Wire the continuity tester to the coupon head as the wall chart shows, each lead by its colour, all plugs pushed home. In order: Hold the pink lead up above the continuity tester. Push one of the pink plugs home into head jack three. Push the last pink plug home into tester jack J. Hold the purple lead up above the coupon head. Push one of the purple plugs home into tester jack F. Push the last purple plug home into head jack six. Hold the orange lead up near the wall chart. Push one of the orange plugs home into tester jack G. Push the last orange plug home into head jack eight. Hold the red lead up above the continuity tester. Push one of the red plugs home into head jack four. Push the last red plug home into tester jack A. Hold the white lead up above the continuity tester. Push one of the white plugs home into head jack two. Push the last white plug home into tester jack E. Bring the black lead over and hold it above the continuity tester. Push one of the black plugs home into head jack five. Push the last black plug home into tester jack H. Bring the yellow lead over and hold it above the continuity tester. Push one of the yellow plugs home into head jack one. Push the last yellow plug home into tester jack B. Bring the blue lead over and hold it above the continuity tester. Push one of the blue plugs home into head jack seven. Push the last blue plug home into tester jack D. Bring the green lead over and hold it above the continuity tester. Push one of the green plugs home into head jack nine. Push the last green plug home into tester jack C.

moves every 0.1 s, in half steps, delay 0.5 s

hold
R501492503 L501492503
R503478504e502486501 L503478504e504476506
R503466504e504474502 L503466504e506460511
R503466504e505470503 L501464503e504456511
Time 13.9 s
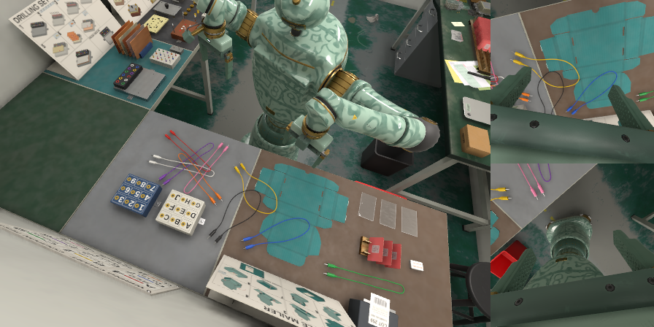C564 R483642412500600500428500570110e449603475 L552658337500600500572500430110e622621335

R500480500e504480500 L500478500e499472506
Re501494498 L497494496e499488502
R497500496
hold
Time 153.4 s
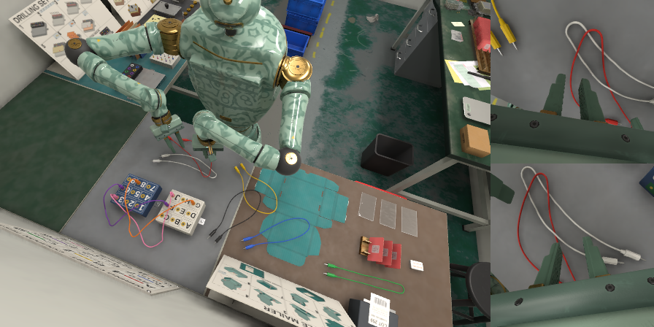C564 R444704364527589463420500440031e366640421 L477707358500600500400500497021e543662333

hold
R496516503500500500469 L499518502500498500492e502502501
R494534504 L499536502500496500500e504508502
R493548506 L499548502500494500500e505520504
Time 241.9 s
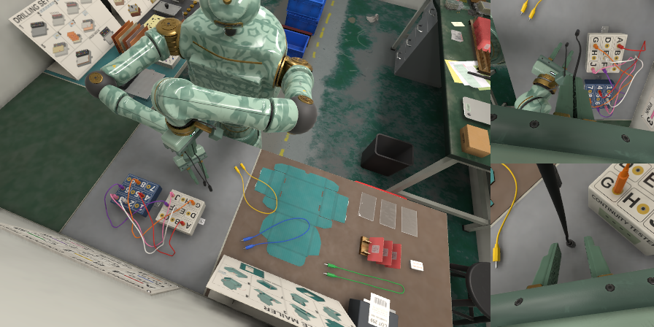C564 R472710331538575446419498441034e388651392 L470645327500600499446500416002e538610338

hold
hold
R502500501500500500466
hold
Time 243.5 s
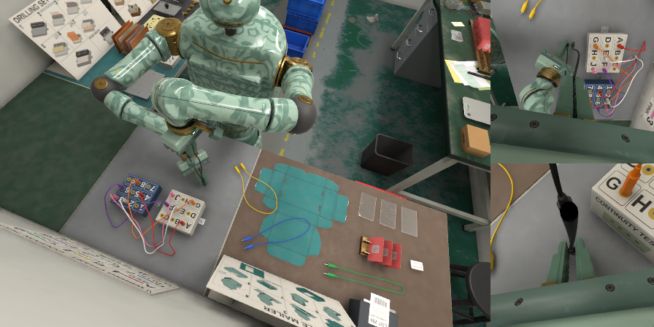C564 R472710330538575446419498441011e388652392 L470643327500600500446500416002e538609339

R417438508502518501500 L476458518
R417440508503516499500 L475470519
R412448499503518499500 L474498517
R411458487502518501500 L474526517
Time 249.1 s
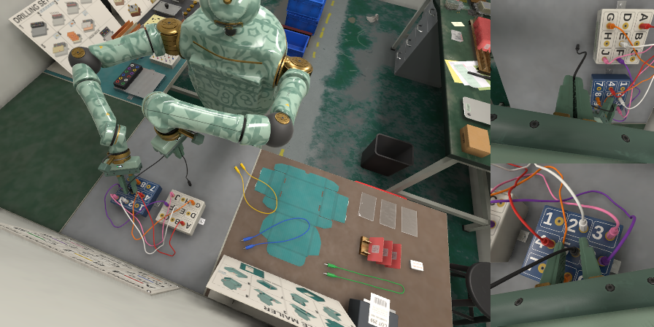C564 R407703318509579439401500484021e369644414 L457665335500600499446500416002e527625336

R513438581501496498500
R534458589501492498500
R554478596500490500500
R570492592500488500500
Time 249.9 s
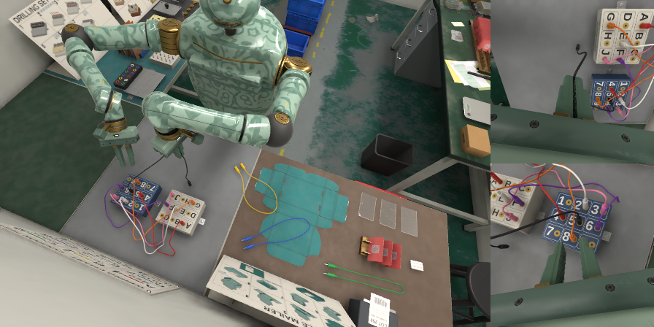C564 R412684344512578439402499479021e362635436 L457665335500600499446500416002e527625336

R604522480503486499500
R604528467500486500500
R595534463500488500500
R572534465498492499500
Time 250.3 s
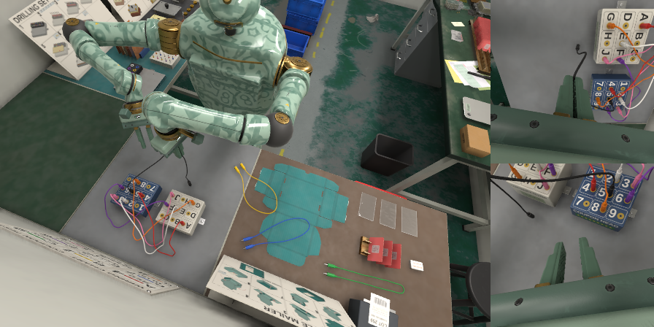C564 R427684357517578440404499471021e362634434 L456665335500600499446500416002e527624336

R541534473498496499500
R518526484
R505512494
hold
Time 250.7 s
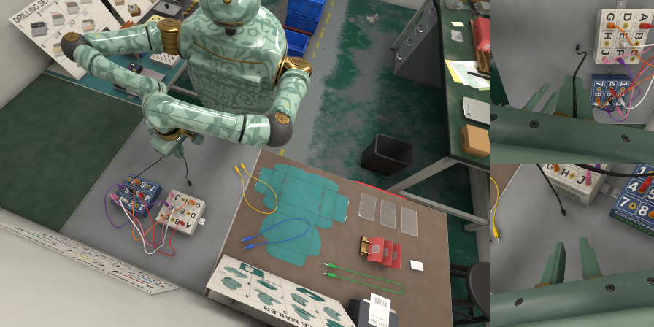C564 R449690352523579443408500462021e372636410 L457665335500600499446500416002e527624336

hold
R494518489499500497513
R490538475497500496500
R487550465494500495500
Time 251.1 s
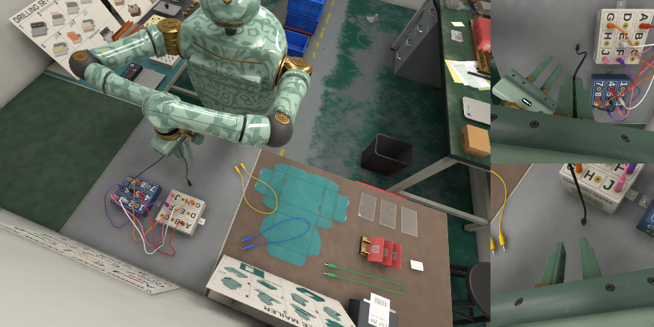C564 R457696347525579444409500459021e377640403 L456665335500600499446500416002e527624336

R487554461494500495500
R496546461
R507532461496500498500
R515520463 L502498501502500501500
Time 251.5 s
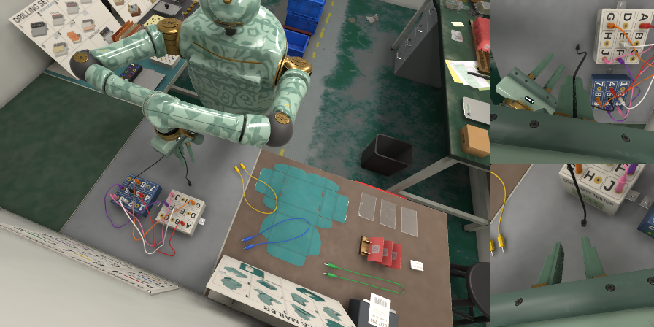C564 R456699345526578443409501459034e376643404 L457665335500600499446500416002e527625336

R514514469
R508506482
hold
hold
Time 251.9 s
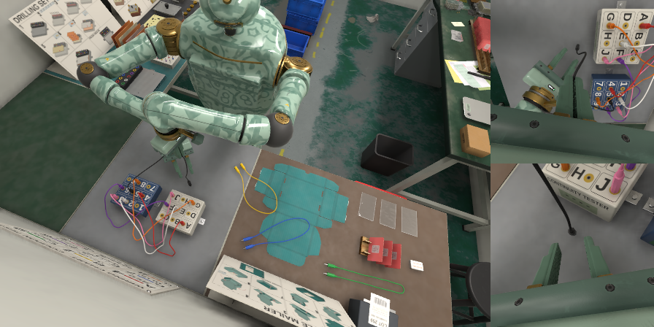C564 R455710335528575440409502459034e378651402 L457665335500600499446500416002e527624336

hold
R502500501500500500466
hold
hold
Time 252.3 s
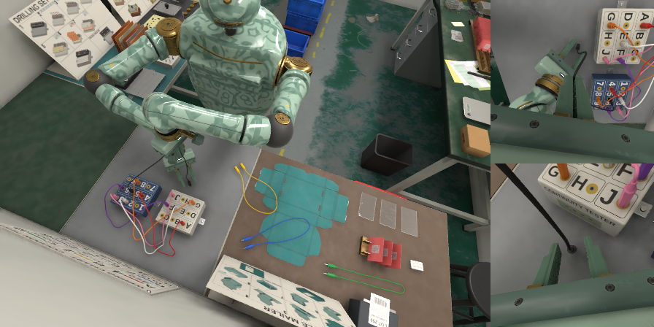C564 R457712330528575440409502459034e381652399 L457665335500600500446500416002e527625336

hold
hold
hold
R500476500 L508488484498500504500
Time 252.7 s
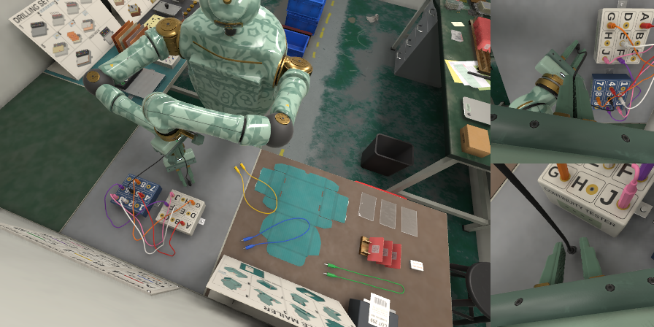C564 R457712330529575440409502459011e381653399 L457665335500600500446500416002e527625336

R499452497502502501500 L511474463498500510500
R502432492504508502500 L497454439496500518500
R504420486505512503500 L477444421493500523500
R503412484507514503500 L464446408491500529500
R503412484507514503500 L455458402488500534500
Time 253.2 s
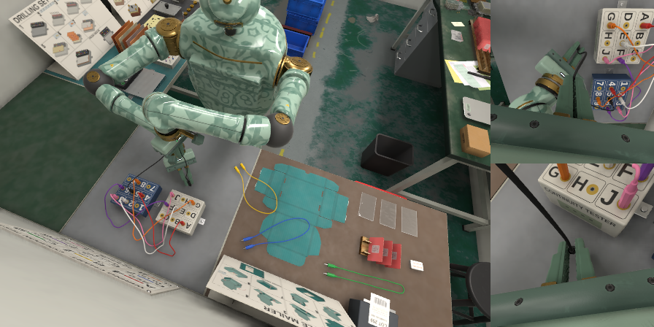C564 R457710330529575440409502459011e381651399 L457664334499600500446499416002e528624336

R500416476507518503500 L463486394489500537500
R498430466509520504500 L472512390489498537500
R490454447511522505500 L466530394490498535500
R482480434511524505500 L453540407491498533500
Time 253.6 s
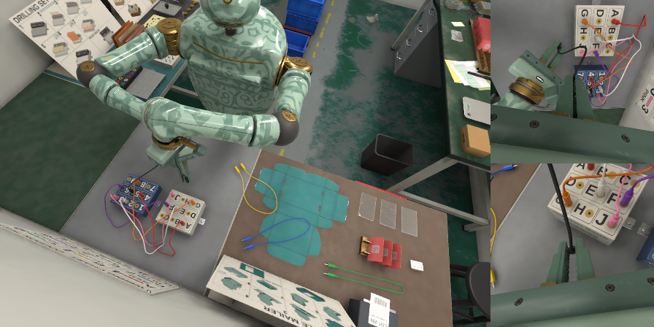C564 R458694328523577441406502466011e383639396 L453653318483598496447488416002e529621336

R481506442509522504500 L446548431492498527500
R486530458505516503500 L451548453492498521500
R492550479 L460538477494500513500
R496560494499502502500 L466530497497500507500
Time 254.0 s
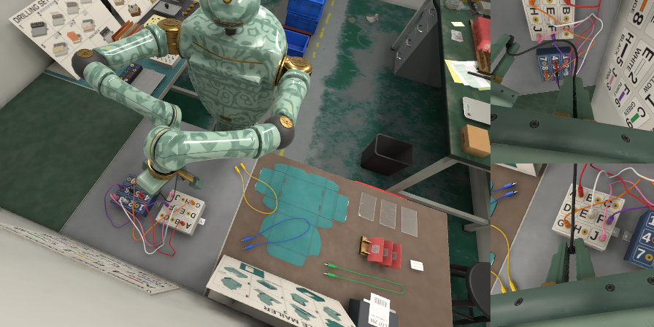C564 R457680320512582444402501480011e390628392 L446654295458590490452469418002e527628335

R499556502 L464528510
R501542503500500500500 L468528512
R501522503 L481516509
R501508503
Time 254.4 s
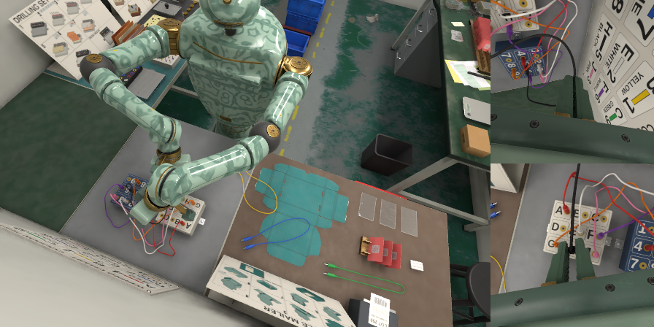C564 R454687310504585448400500492011e397630386 L435665284445582486458459419002e519636338

hold
hold
R500500500
R503508504
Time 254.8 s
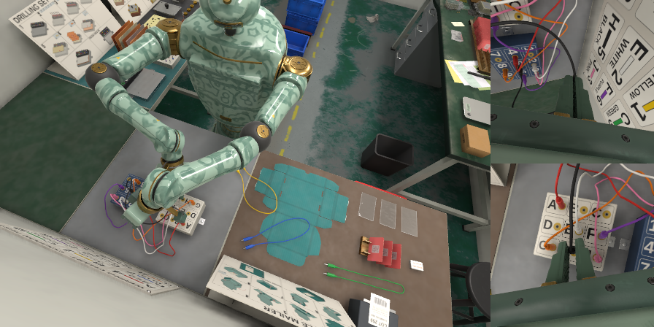C564 R454694310504585448400500493011e397635385 L430670285444582486458458419002e514638340

R507516508
R506518507
R502516505
R501516503
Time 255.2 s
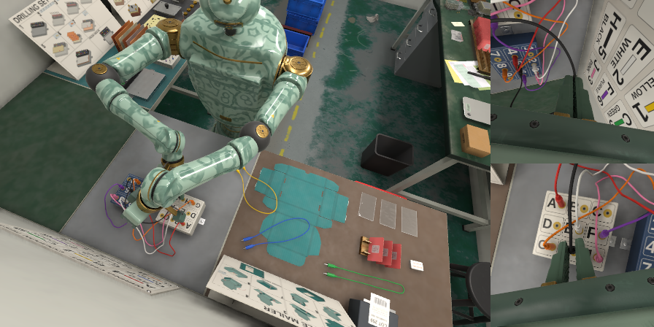C564 R454695310504585448400500493011e397635385 L430670285444582486458458419002e514639340

R502514501
hold
R500506500
hold
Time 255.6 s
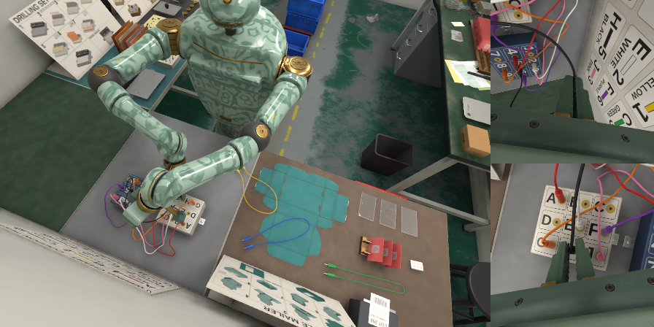C564 R455698312504585448400500493011e397637385 L430670285444582486459458419002e514639340

hold
L501500503500500500529
R500504500
R500508500
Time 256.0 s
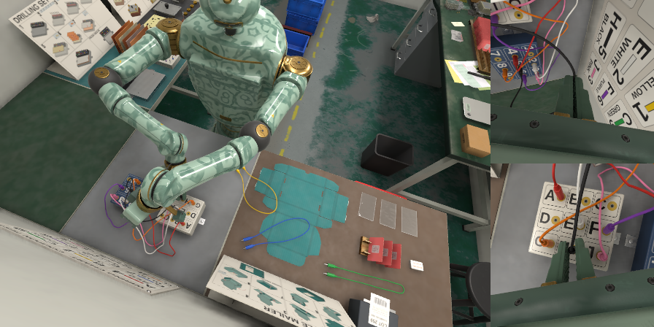C564 R455700312504585448400500493011e397638385 L430669285444582486459458419002e514639340

R500514500 L500498500
R500518500
R500522500
R500524500 L501498498
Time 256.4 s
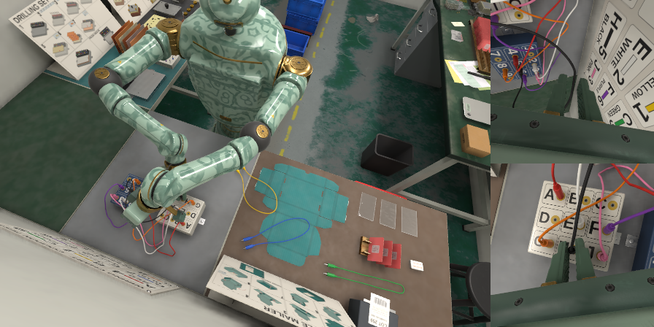C564 R455700312504585448400500493011e397638385 L430670286444582486459458419031e514639340

L507486499
L514472502
L518462504
L518458504
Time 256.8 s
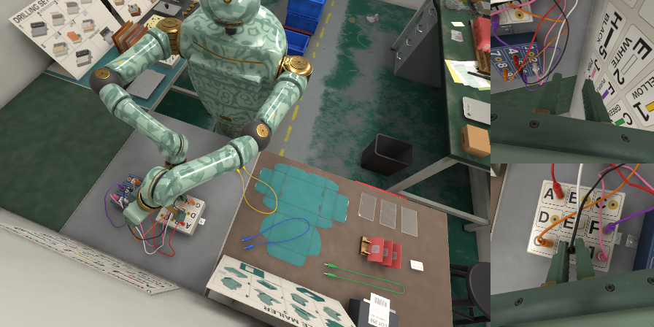C564 R455702312504585447400500493011e397639385 L430669286444582486459458419031e514639340

R500508500 L518460504
R500502500 L518466504
R502498501 L512480503
R502494501 L504492502
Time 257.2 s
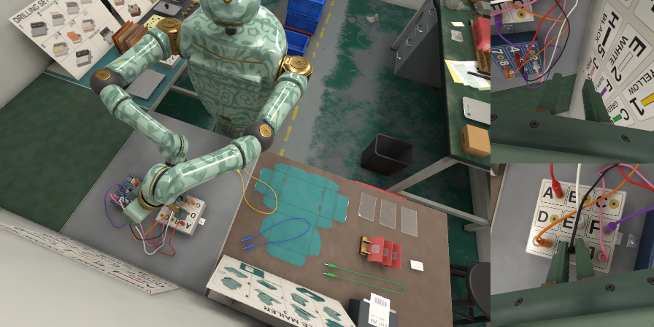C564 R455702312504585447400500493011e397640385 L433663286444582485459457419031e518637338

hold
hold
hold
R501494503500500500511
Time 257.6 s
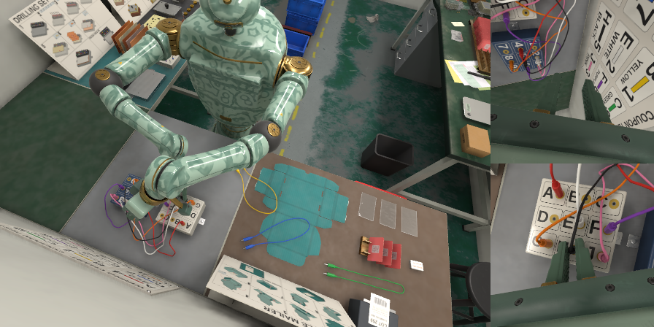C564 R455702311504585448400500493011e397639385 L436657287444582486459458419031e521634337

hold
hold
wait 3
R499498502 L504500502501500498500
R499480511 L522504504503498495500
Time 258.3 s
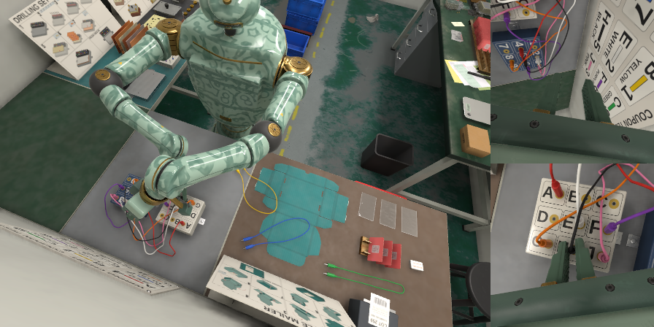C564 R455702311504586449400500493011e398639385 L436657287444582486459458419031e521633337

R499458526 L549508508502496492500
R497436545 L584516515504494486500
R492426560 L608524520508494482500
R466438568498506499500 L616528521510492478500e590514482
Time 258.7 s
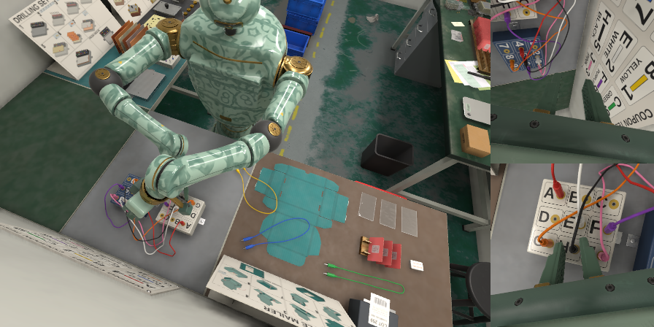C564 R455701312504586448400500493022e397638385 L436657287445582486458458419031e521633337

R435458569498512499500 L618528522508492477500
R410472566496516500500 L619528525508492477500
R399478561496518500500e424496586 L621530524511492476500
R395482559496518500500 L622530522511494476500
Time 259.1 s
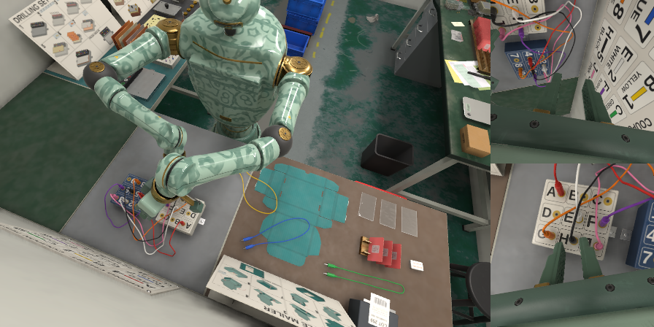C564 R454691319504585448400500493022e392630389 L449660289452586486459463417031e537635332

R393482558495518502500 L620528521508494477500
R392480560495520502500 L621526524508492477500
R394482561496520500500 L621526524509492476500
R398482558497518501500 L620528521511492476500
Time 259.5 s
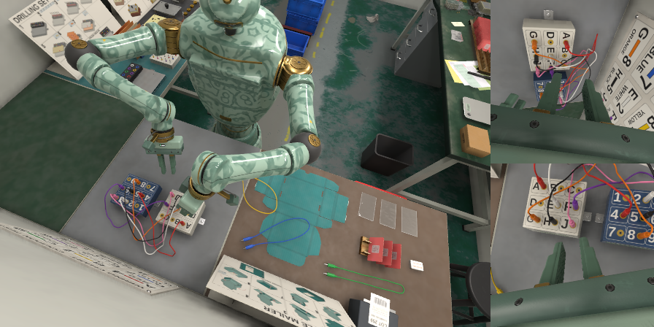C564 R436682334498583444400500503022e377626405 L478667294468594489460476412031e557637331

R405484553496518503500 L616530521510492478500
R425488542496514503500 L602542519507492481500
R449492529497510501500 L580558513505494485500
R471496515 L549582508505496489500
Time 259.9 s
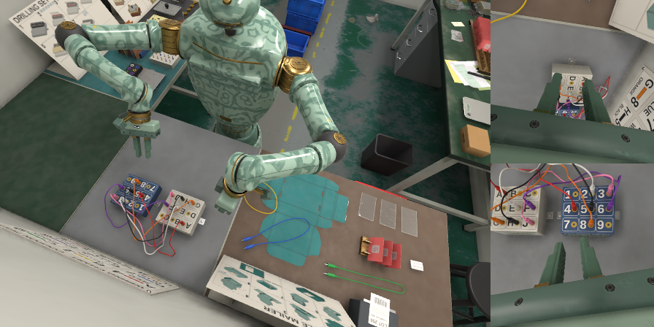C564 R416678345491581442401500515022e365627428 L501673298482598493462487409031e575637334

L522600504
L508596502
L502580501
L499550502
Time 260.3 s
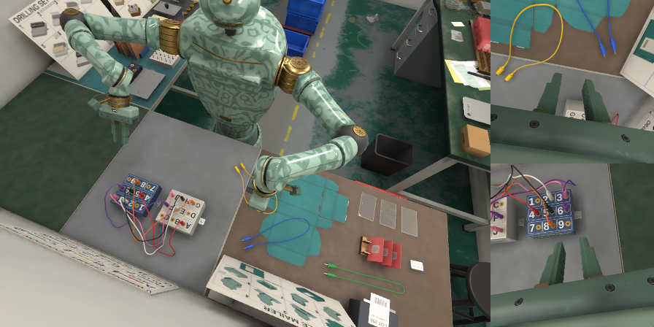C564 R398675355485579440403500525022e361631446 L524681303497600498466497406031e588639340

L499524502
L500508500
hold
hold
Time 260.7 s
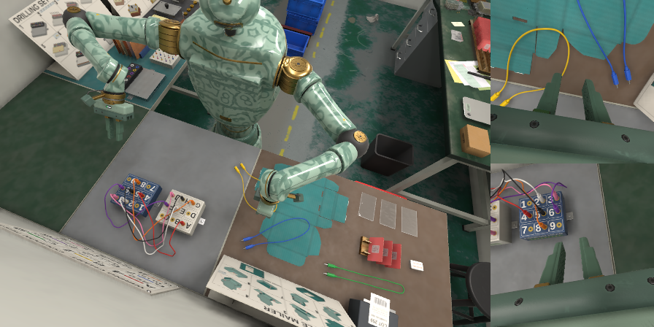C564 R395675356484579441404500527022e361631447 L529701303500600500467500406031e590648341

hold
L499516506500502500482
L497536512
L495548515500502500500
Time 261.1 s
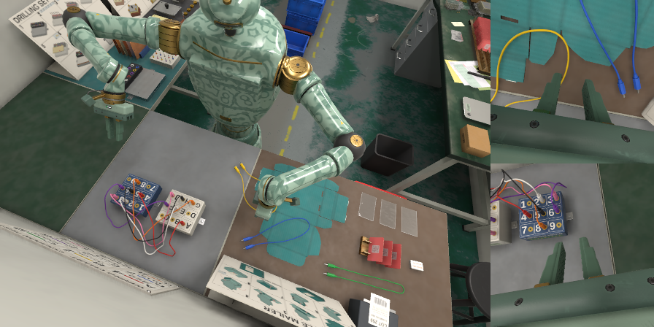C564 R395675356483579441404500527022e361631447 L529707303500600500467500406031e590650341

L494552513
L496544509
L500530504
L502520501
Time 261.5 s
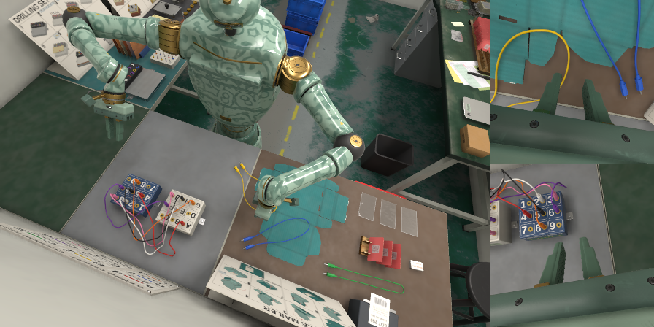C564 R395675356484579441404500527022e361631447 L528712305500600500466500406013e590652341

L500516500
hold
hold
hold
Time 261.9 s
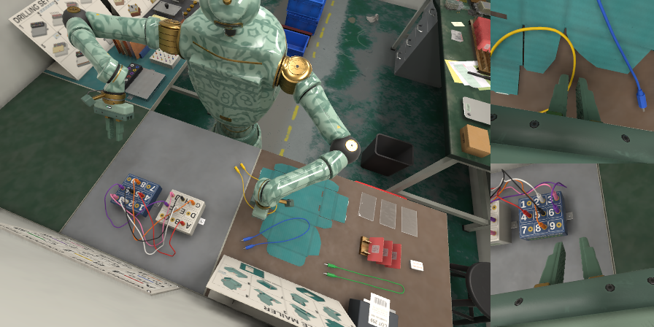C564 R395675356484579441404500527022e361631447 L528720306501600500465500406013e589656342

L500500500500500500487
hold
hold
hold
hold
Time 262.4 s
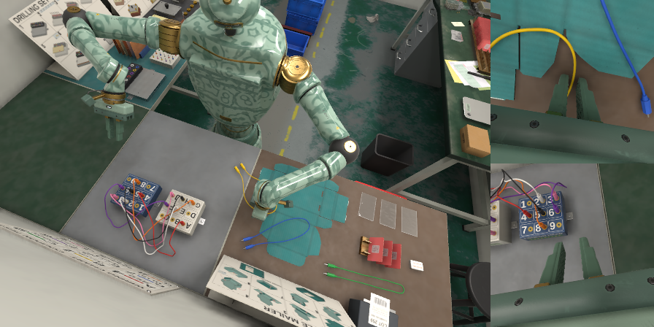C564 R395675356483579441404500527022e361631447 L528722306501600500465500406013e589657342

hold
L500476504500502500500
L498452510500508500500
L491444524500520500500
L486448540500534500500
L481450555500546500500
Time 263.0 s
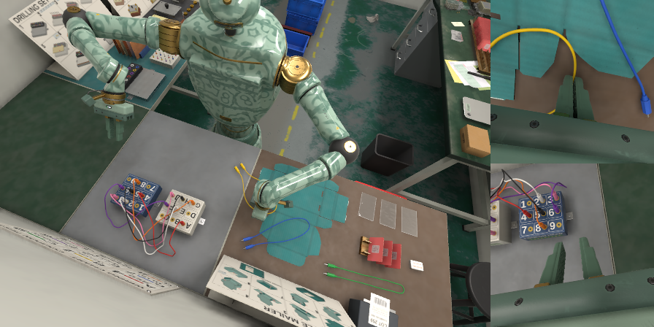C564 R395675356483579441404500527022e361631447 L528721306501600500465500406002e589657342

L478452565501554498500
L479454568501558498500
L479456568503558499500e495468496
L478456567502558501500
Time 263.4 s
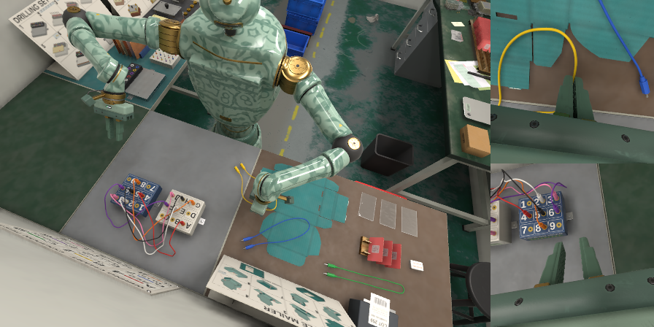C564 R395675356483579441404500527022e361631447 L526711311500600499452499412002e591652342

L477454569502558501500
L477454569503558499500
L477454569501558498500
L477456569500558500500
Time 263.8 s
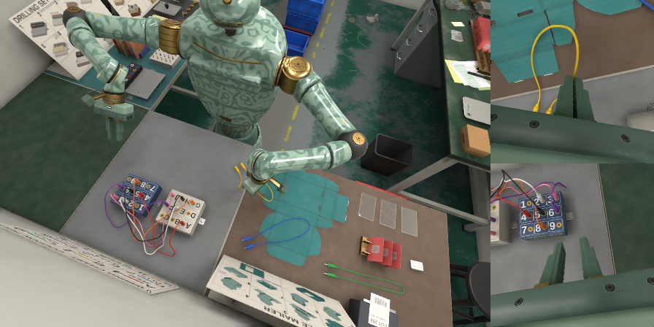C564 R395675356483579441404500527022e361631447 L520700327501600499417500444002e591646341

L478454567502558501500
L481444560503552499500
L483432550503542499500
L488416534502530501500
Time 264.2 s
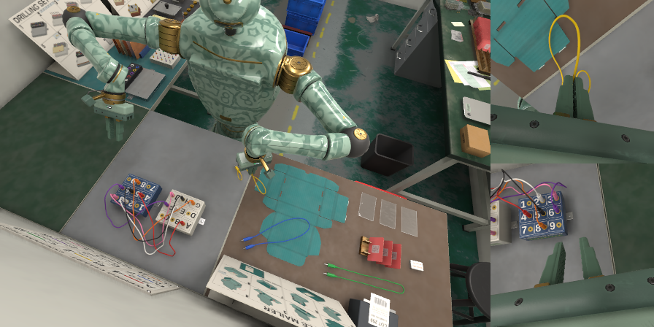C564 R395675356483579441404500527022e361631447 L515690341501600499401500485002e587640339

L492400521502518501500
L496386509
L496378503501502498500
L497376501
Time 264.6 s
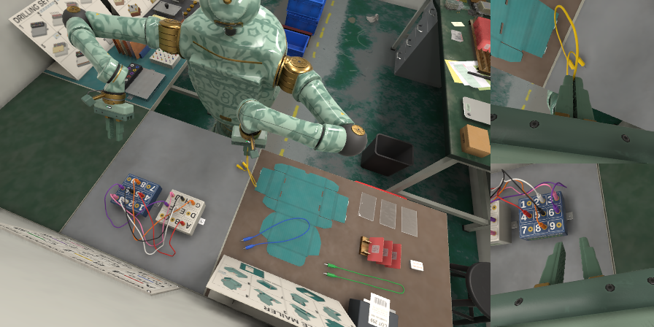C564 R395675356483579441404500527022e361631447 L511677353500600499402500520002e580632337

L494378499500504500500
L487392494500510500500
L479412488498514499500
L468444483498520499500
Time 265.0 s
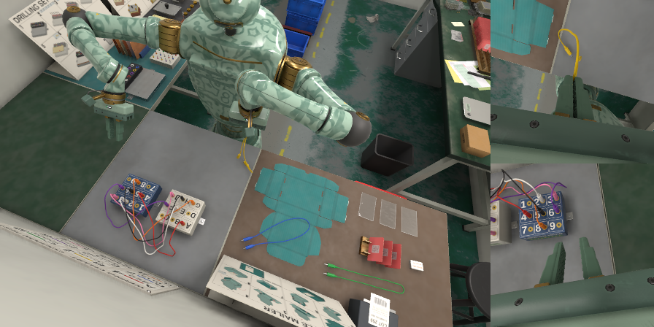C564 R395675356483579441404500527022e361631447 L510655355500600500403500526002e577618339

R504500500500498500500 L461472480500526500500
R526504492500490500500 L453490474500532500500
R554508483500478500500 L446498470499536502500
R584512475500466500500 L438500467499542502500
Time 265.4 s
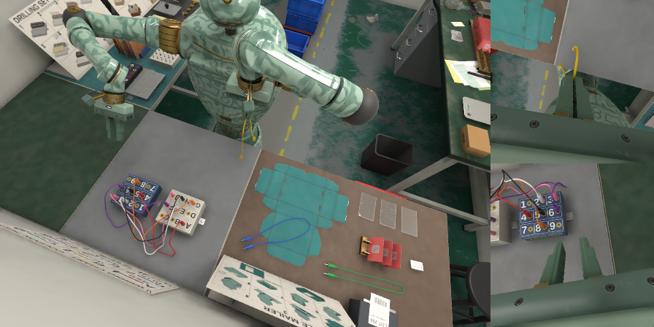C564 R395675356483579441404500527022e361631447 L506630353500600500406500534002e573603344

R608516471500456500500 L433502464499546502500
R618518469498452499500 L431500463499548502500
R621518468499450497500 L433500464499546502500
R623518469501450498500e528496416 L438504467499542502500
